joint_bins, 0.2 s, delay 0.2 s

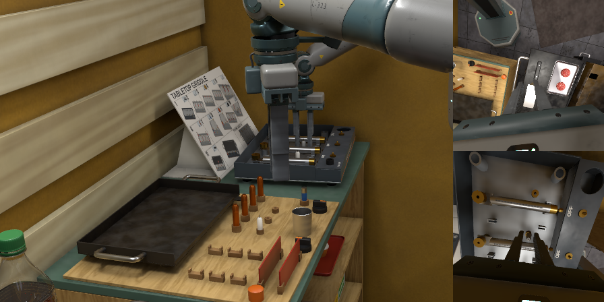R joints 62 96 -88 100 -92 64 112, 366 -682 911, 0 0 -100, -95 30 0, 28. L joints 113 56 -98 110 106 -97 54, 542 328 1199, 0 0 -100, 0 100 0, 28. Torso joints 795. Base. Camera 629 1234 1528, -1 -95 -31, -100 3 -6

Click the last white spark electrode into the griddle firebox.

133 129 143 143 128 148 139 55 128 128 128 128 128 128 128 55 128 128 128 128
